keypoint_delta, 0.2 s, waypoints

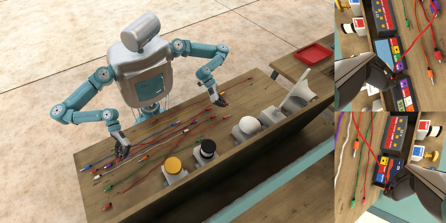R -301 832 318, -32 62 -72, 91 0 -41, 2, tips 15 36 124, 16 60 125, 6 45 62. L 279 833 632, 77 62 -14, 19 0 98, 4, tips 16 -33 124, 16 -58 126, 6 -45 63. Base. Camera 995, -6 81 58, 100 7 0

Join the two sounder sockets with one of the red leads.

R493518507540501483534501493t502514495i502487495m500499501 L428513462491501456485501468t501494498i501508498m500500499 B500500500
